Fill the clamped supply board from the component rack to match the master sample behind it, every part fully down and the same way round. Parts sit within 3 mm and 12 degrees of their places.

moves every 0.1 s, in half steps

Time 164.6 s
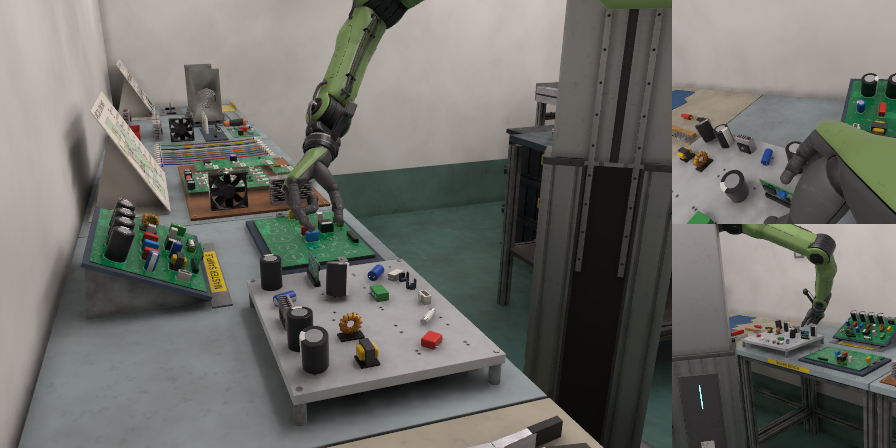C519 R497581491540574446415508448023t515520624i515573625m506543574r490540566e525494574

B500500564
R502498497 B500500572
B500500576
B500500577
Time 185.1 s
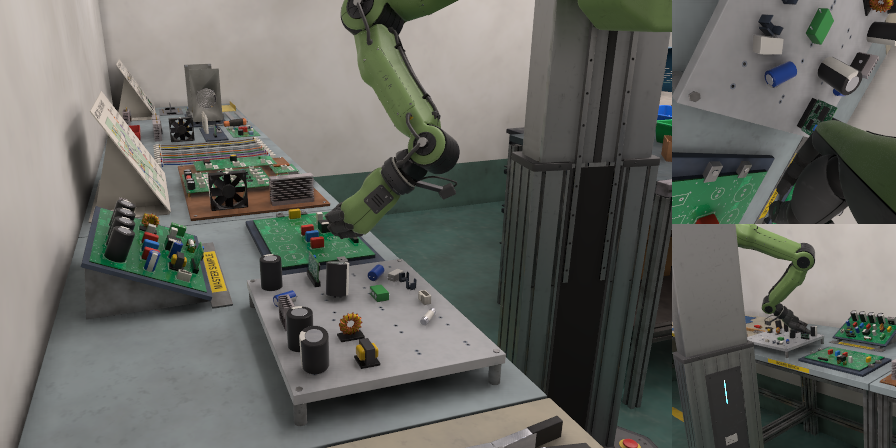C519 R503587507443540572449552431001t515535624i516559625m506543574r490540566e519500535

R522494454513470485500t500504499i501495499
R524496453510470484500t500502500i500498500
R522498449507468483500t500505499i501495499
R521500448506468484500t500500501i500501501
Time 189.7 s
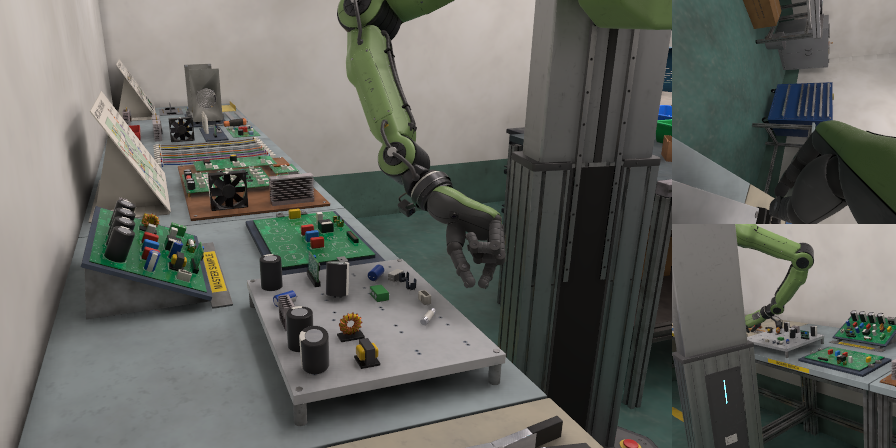C519 R550589448489564424599498484000t515538625i517556626m506543574r490540566e518501532

B500500452
R499500503 B500500439
B500500431
B500500428
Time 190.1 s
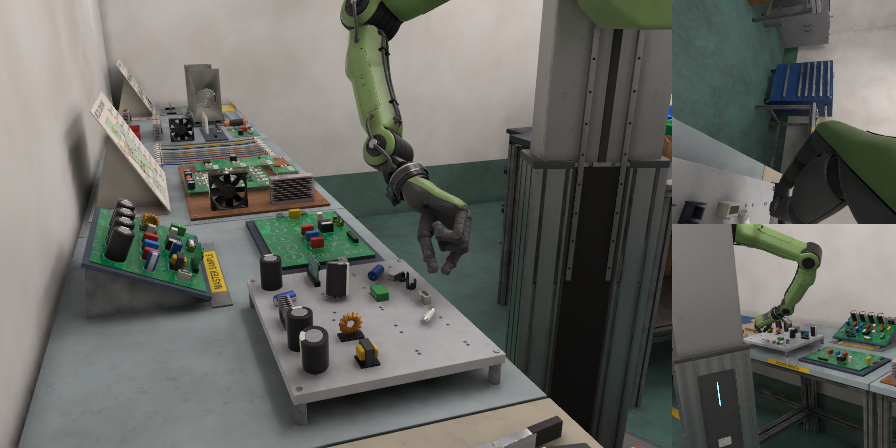C519 R538589463477564427595498469000t515538625i517556626m506543574r490540566e520501550

B500500429
B500500436
B500500445
B500500459
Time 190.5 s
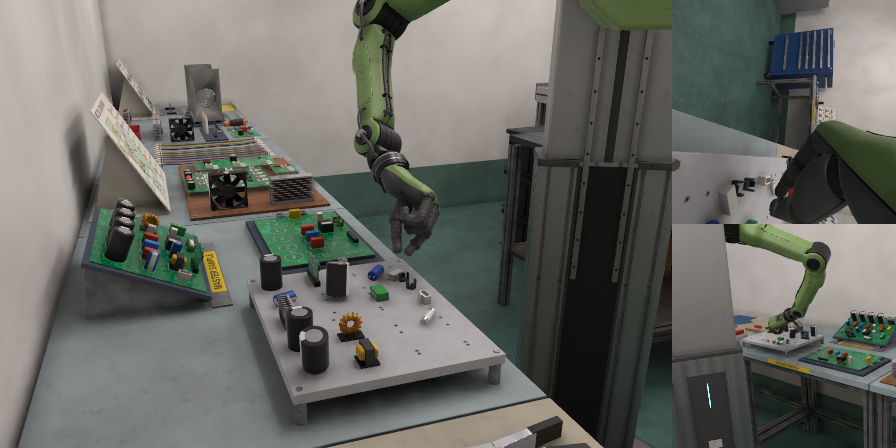C519 R528589482464564433587498451000t515538625i517556626m506543574r490540566e526501571

B500500475
hold
hold
hold
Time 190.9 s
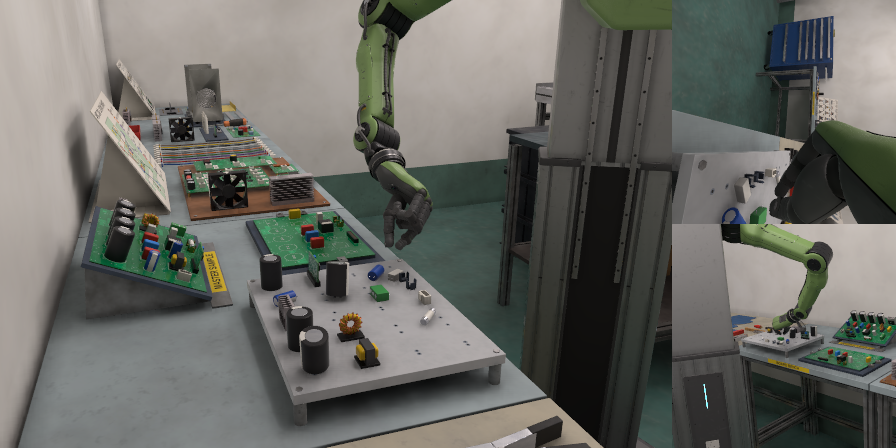C519 R526589486461564434585498447000t515538625i517556626m506543574r490540566e529501575

R501500498
hold
hold
R503506497497506503500
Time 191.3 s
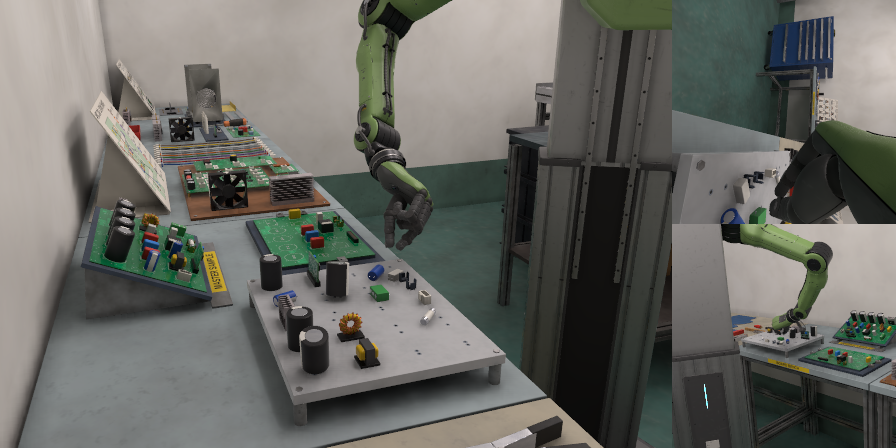C519 R526589486461564434585498447000t515538625i517556626m506543574r490540566e529501575

R504514495495512506500
R507522495492516509500
R510526495492516509500
R510526495495516506500
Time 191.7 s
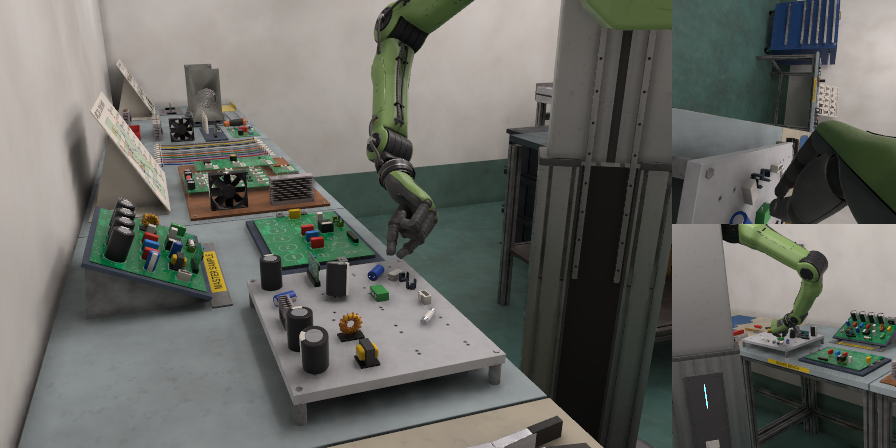C519 R527593485451559436579500439000t515538625i517556626m506543574r490540566e538509578

R507522495496514505500
R504516495499510502500
R503510497499506502500
R501504498
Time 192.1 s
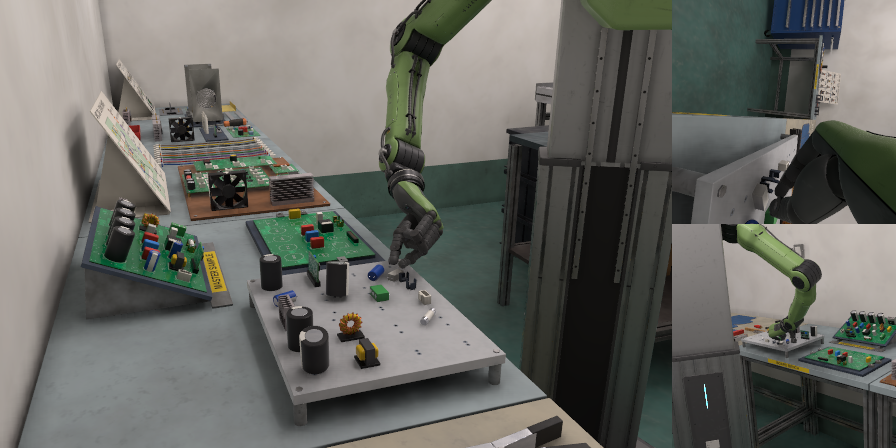C519 R527596484445557439575500433000t515538625i517556626m506543574r490540566e545515579

hold
hold
hold
R498500499
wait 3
R500502500
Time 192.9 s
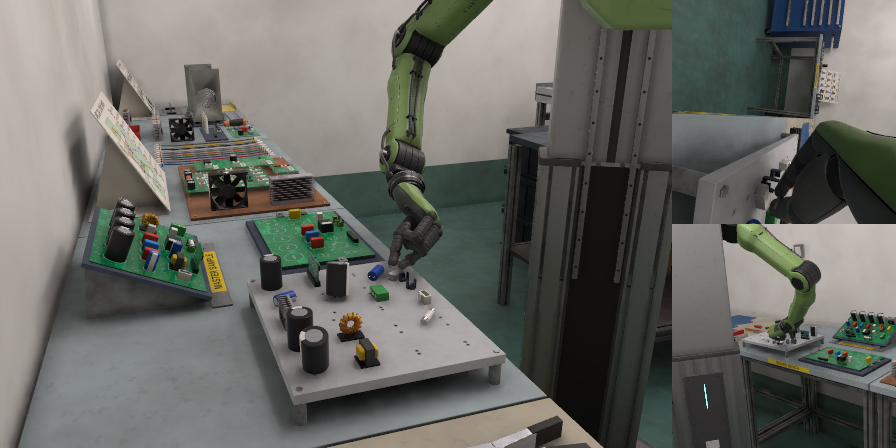C519 R527596484445556439574500433000t515538625i517556626m506543574r490540566e546516579

R502506501499502502500
R502508501496502502500
R502508501495502503500
R502508501
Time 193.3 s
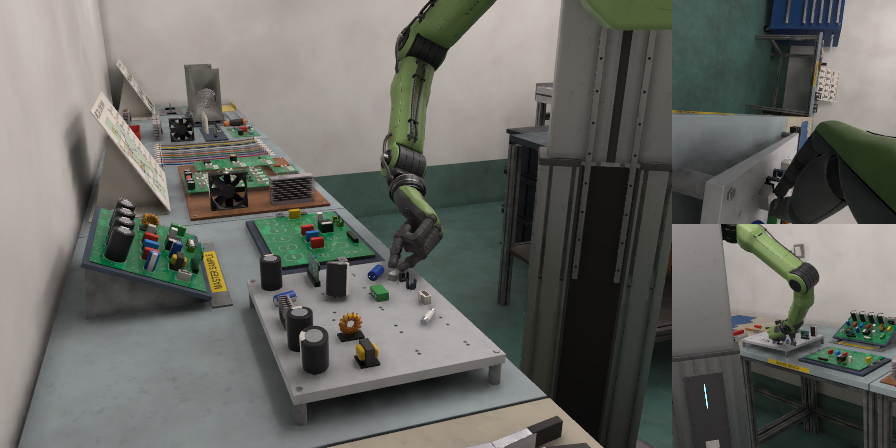C519 R527598484443554438574500432000t515538625i517556626m506543574r490540566e548517579

R502506501497500503500
R500506503
R500500500500500500500
hold
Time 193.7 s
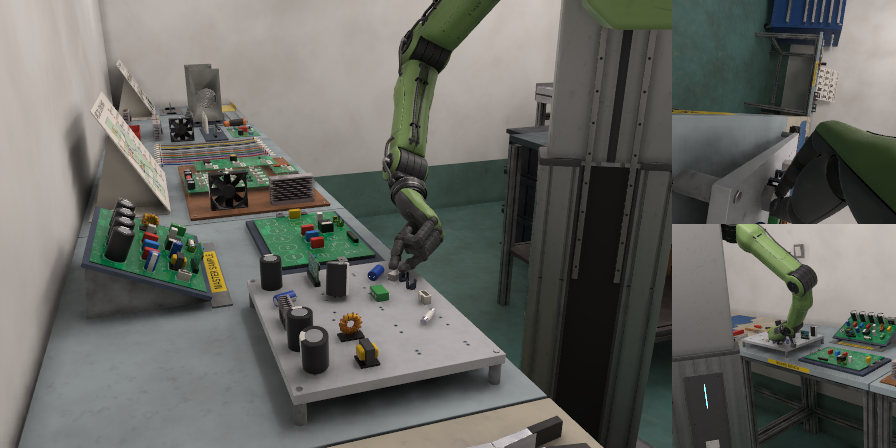C519 R528598484443552437574500432000t515538625i516556626m506543574r490540566e549519579

Ri500501500
Ri499501500
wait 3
R500502500
R500504500499500502500
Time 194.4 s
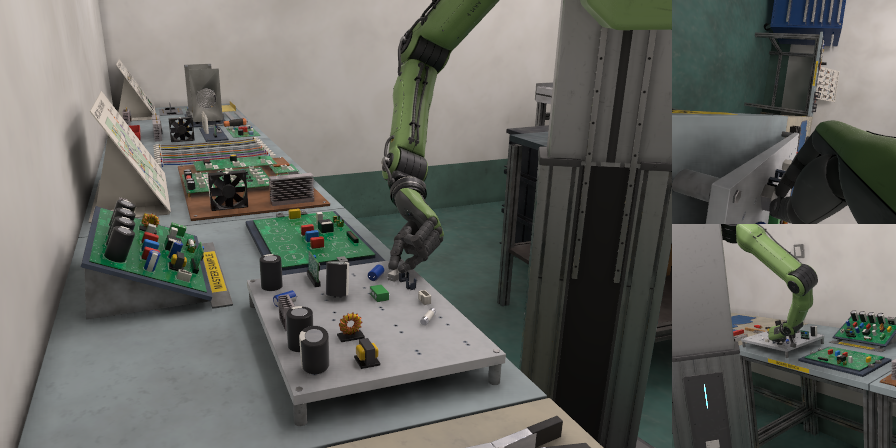C519 R527598484443553437574500432000t515538625i516556626m506543574r490540566e549518579

hold
R502502501
R502502504501500498500
R503502505
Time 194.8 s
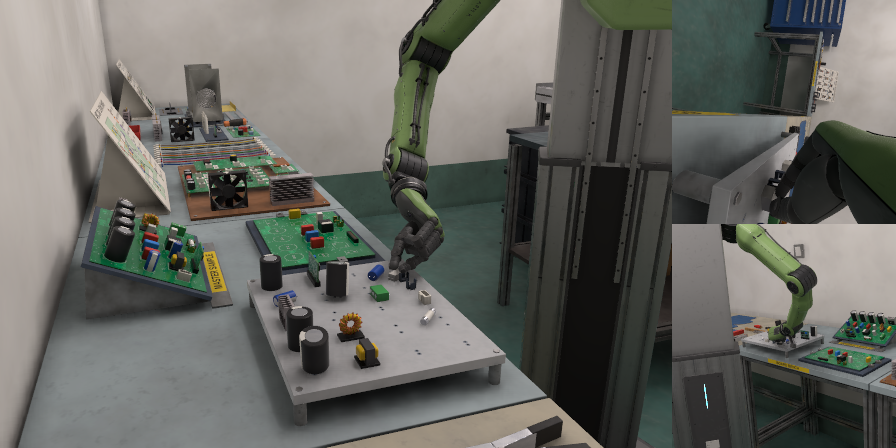C519 R528598484443552437574499432000t515538625i516555625m506543574r490540566e550519579

R506500508503500497500
R506500511
R508500512504500498500
R511500515504500498500
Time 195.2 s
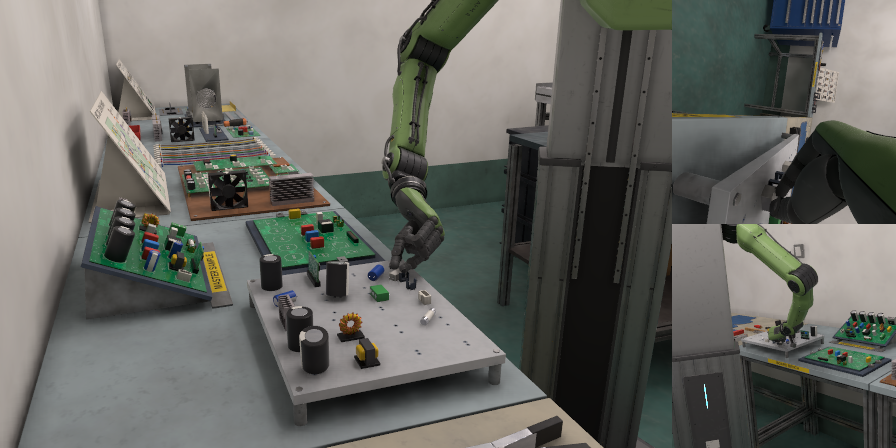C519 R528598485443554437574499433000t515538625i516556626m506543574r490540566e549518579

R513500516
R514500520503500497500
hold
R516498522504498498500
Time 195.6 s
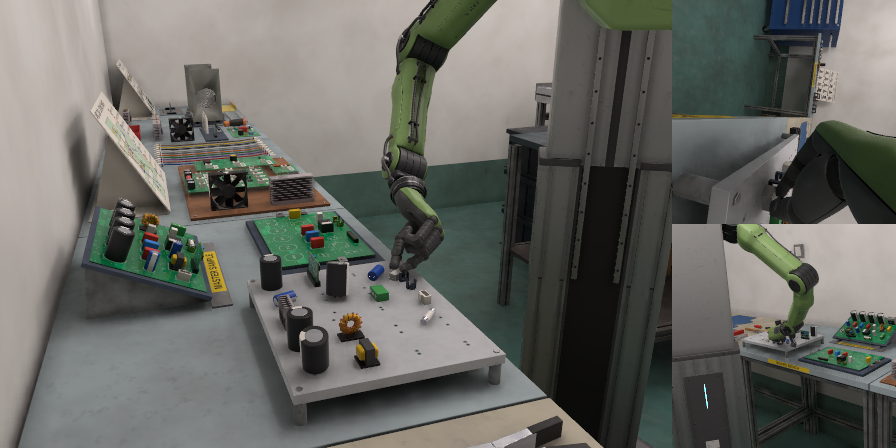C519 R528598485444554438574499433000t515538625i516556626m506543574r490540566e549517579

hold
hold
R503498503501500498500i500498499
hold
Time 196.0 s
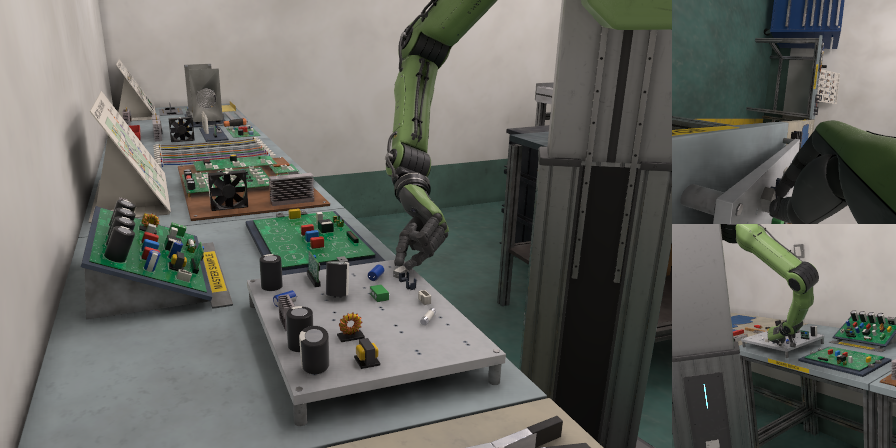C519 R530598488444556438574499433000t515537625i516556625m506543574r490540566e549516581

hold
hold
hold
hold
